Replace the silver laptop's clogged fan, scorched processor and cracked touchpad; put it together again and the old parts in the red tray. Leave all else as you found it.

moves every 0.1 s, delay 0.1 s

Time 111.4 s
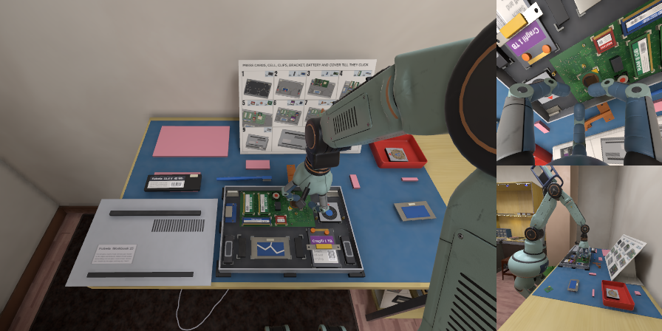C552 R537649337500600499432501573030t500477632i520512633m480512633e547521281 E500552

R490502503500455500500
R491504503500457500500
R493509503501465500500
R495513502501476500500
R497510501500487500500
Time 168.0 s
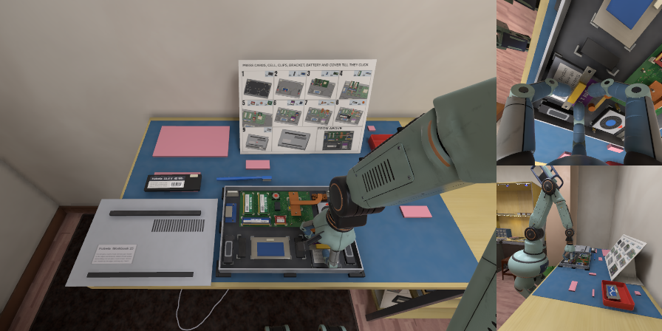C552 R548658308501600500499500600029t500478633i519512632m480511633e550516272 E500552

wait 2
Rt500505500i496497500m505498500
hold
Rt500505500i496497500m505498500
Rt500504500i496498500m505497500
Ri496498500m504497500
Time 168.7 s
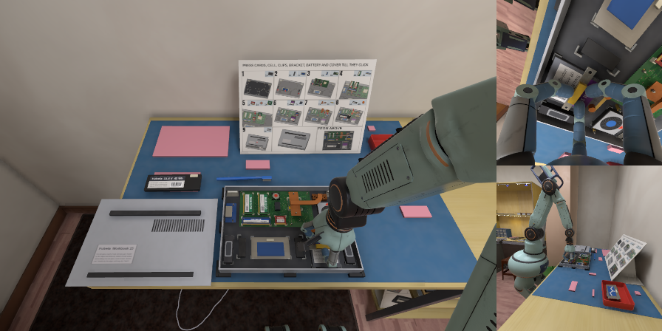C552 R548658308501600500499500600019t500483633i515509633m485509633e550516272 E500552

Rt500498500i496497500m505497500
Ri496497500m505496499
Ri495497500m505496499
Ri495497499m505496499
Ri495497499m505497499
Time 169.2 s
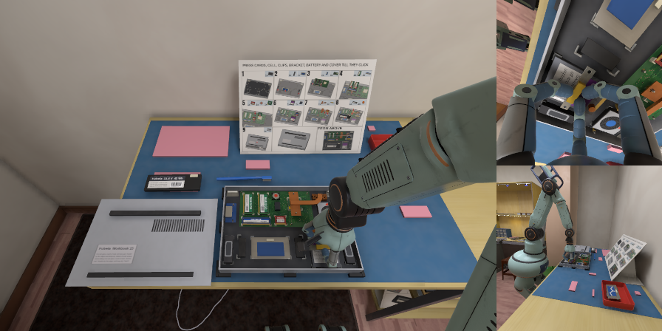C552 R548657308501600500499500600013t500481633i511506633m490506633e550516272 E500552

Ri495497499m501499499
hold
Rt500505497i497497496m505496496
Rt500508496i493495493m509494493
Rt500510495i490493491m512493491
hold
Rt500509495i491493492
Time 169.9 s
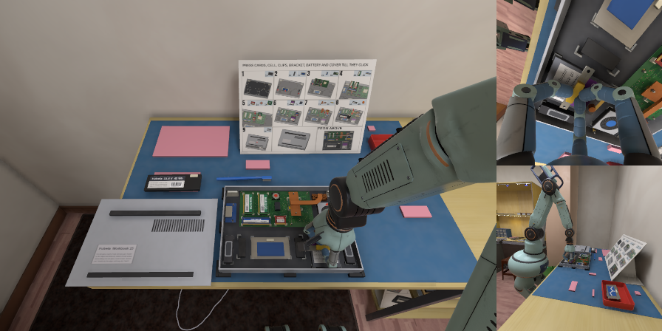C552 R548657308501600500499500600007t500482633i506505632m494505633e550516272 E500552

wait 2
R500498500
R500495500
R500493500
R500492500
R500495500
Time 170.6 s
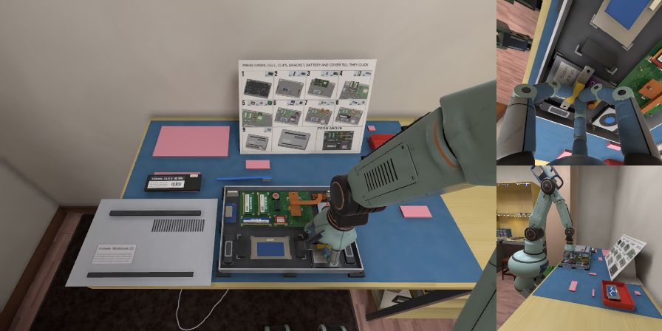C552 R548655308501600500499500600007t500482633i506505632m494505633e551515270 E500552

hold
hold
R504496510
R509492521499500500500
R514495535498500501500
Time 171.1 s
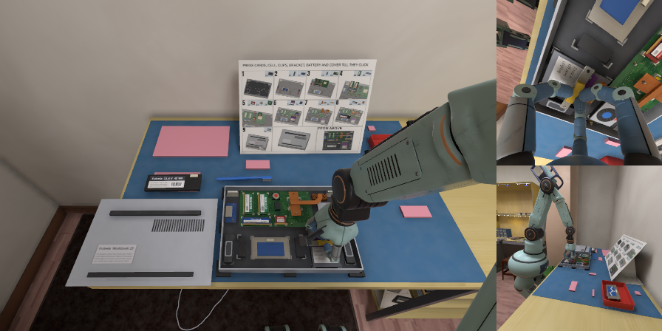C552 R549653313501600499499501600007t500482633i506505632m494505633e551514269 E500552

R518500545498500501500
R516504540
R511505527499500500500
R506503514
hold
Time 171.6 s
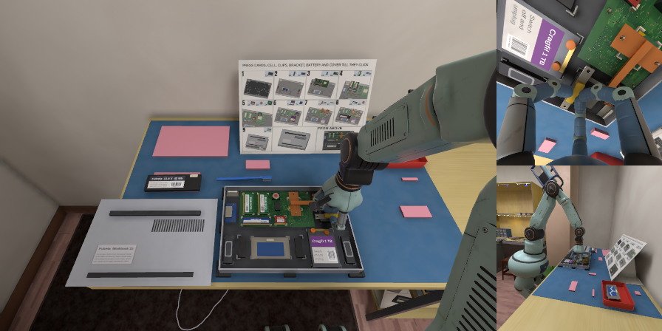C552 R556654330500600496499504600007t500482633i506505632m494505633e554521281 E500552

hold
hold
R499503499504499500500
R499506498506498500500
R499506498504499500500
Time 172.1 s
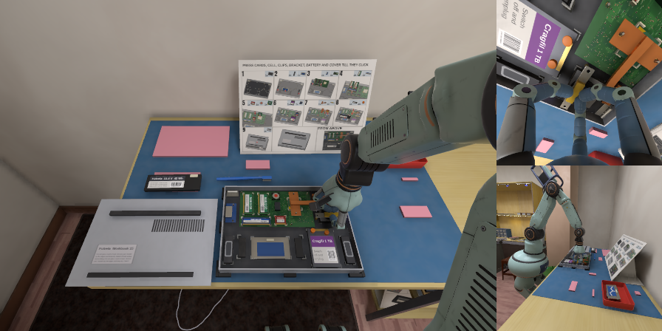C552 R556655330500600500498500600007t500482633i506505632m494505633e554520280 E500552

R500504499
R500503500
hold
hold
hold
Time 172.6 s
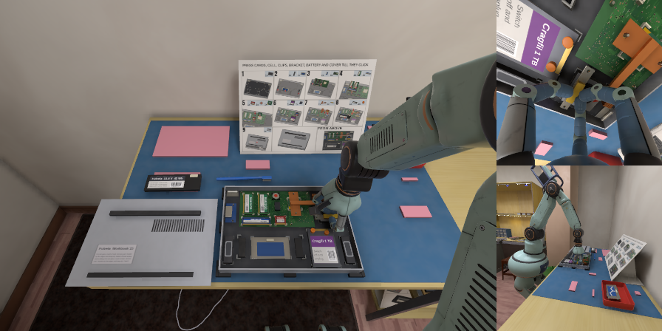C552 R556657329500600502498498600007t500482633i506505632m494505633e554521281 E500552

Rt500505498i495496496m505496496
Rt500499500i499500500m501500500
R500499500t500498500i502501500m498501500
Rt500496500i504502500m496502500
R500500500t500492499i511506499m489506499
Rt500496500i510505500m490505500
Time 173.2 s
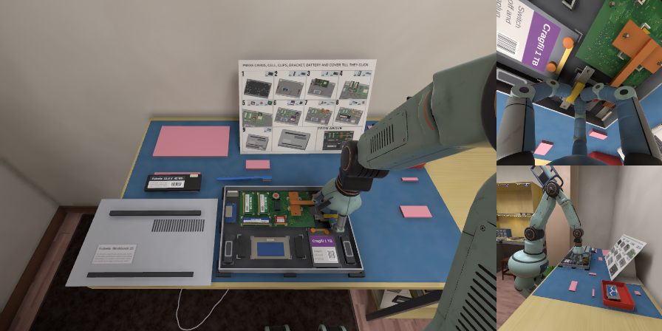C552 R556656329500600502498498600017t500477633i510508632m490508633e554521281 E500552

Rt500502500
hold
Ri501500500m498500500
hold
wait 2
R500499500
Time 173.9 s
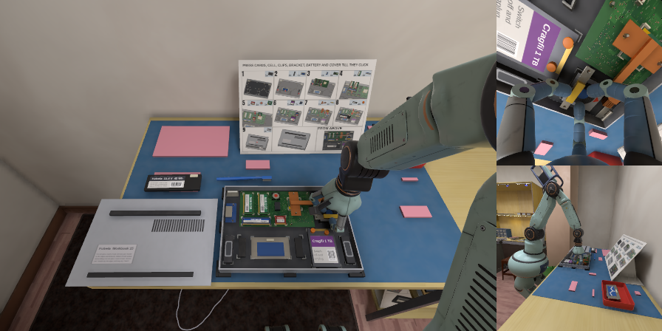C552 R556656329500600502498498600026t500479633i518511632m482511633e554521281 E500552

hold
hold
hold
R500494500499500499500
R500488500498500499500
R500491500
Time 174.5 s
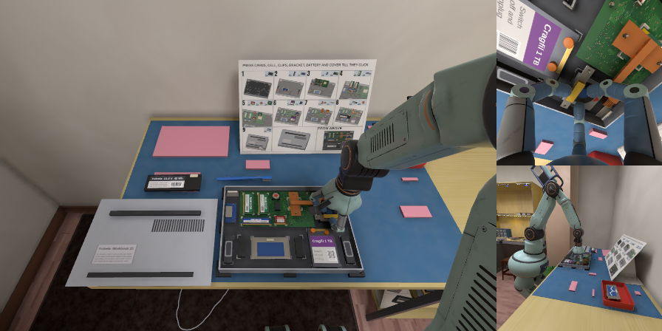C552 R556654329500600501498499600026t500479633i518511632m482511633e553519279 E500552

R500498500499500500500
hold
hold
R500499497t500505500i496497500m505497500
R500499495499501500500
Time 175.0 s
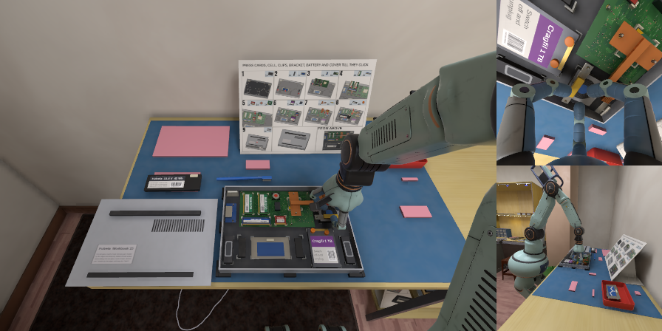C552 R556653329501600500498500600026t500479633i518511632m482511633e553519279 E500552

Rt500505500i496497500m505497500
R500500499t500504500i496497500m505497500
Rt500504500i496497500m505497500
Rt500504500i496498500m505497500
Rt500504500i495498500m505497499
